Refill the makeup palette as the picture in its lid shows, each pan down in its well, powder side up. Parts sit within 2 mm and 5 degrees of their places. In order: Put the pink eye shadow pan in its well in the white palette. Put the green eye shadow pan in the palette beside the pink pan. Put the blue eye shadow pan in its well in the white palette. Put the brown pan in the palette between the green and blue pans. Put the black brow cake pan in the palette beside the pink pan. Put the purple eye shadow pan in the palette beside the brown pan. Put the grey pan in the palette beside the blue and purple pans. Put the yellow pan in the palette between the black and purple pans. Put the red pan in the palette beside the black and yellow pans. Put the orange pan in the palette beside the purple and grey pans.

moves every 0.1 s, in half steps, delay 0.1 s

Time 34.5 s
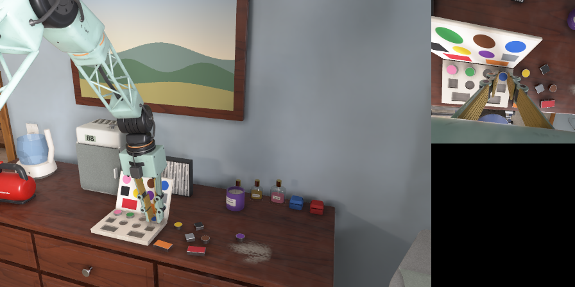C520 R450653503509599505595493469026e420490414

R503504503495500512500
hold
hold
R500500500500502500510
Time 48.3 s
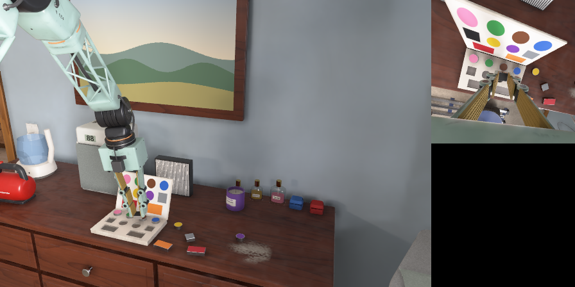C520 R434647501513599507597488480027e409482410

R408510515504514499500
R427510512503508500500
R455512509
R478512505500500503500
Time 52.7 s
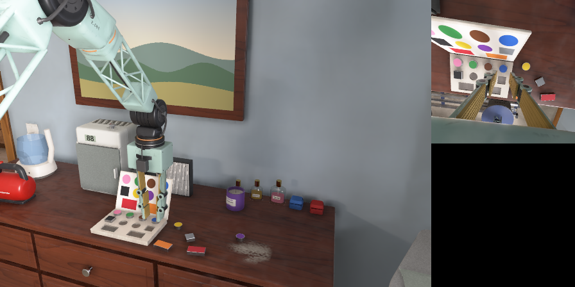C520 R452649498499600500595501468039e426488411

R608500482
R608500482
R608500482
R608502482
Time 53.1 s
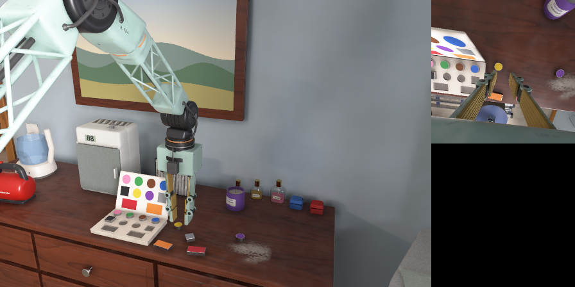C520 R479648493499600500595501468039e443492408

R608502482
R608502482
R605506482
R604510483
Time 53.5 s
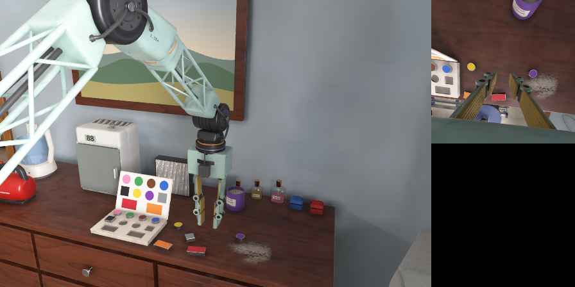C520 R502649489499600500595501468039e456497405

R592514485
R573514488
R546516493
R521514498
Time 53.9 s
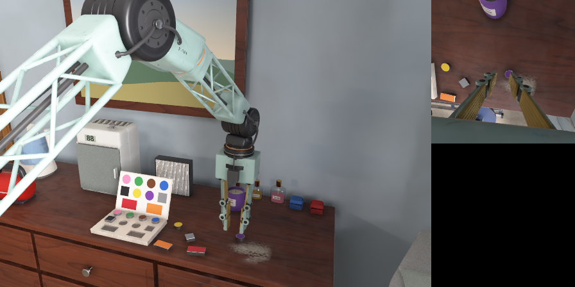C520 R518651486498600500595502468039e465502404

R507510499
R500508500
hold
hold
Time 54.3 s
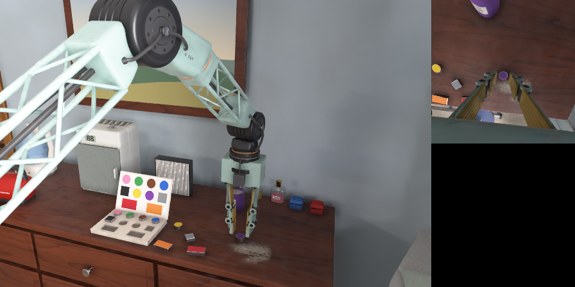C520 R521654486499600500595501468039e466504404

hold
hold
R500508500
R502516499
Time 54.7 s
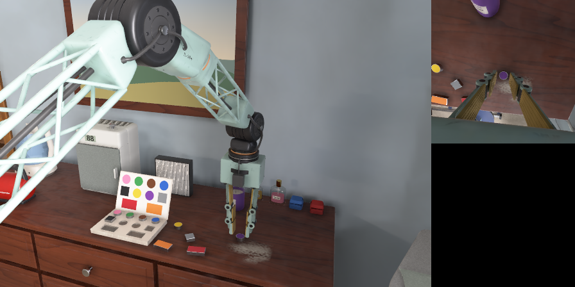C520 R521654486500600500595500468039e466504404

R503520500
R500514500500500500482
R498506501
R500502500
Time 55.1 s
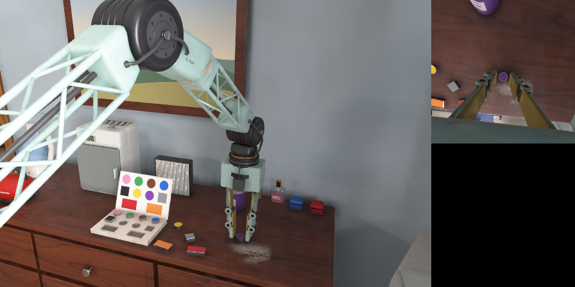C520 R521657486500600500595500468033e467506405

hold
hold
hold
R500500500500500500492
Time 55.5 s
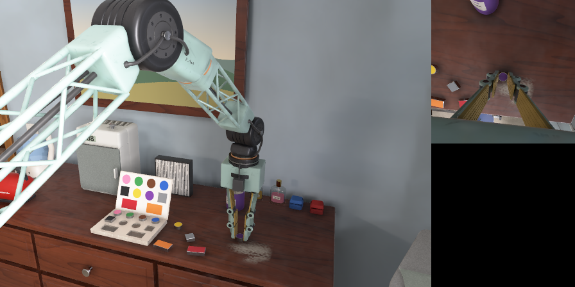C520 R521657486500600500595500468026e467506405

hold
hold
R500492500
R498484501
R493470501
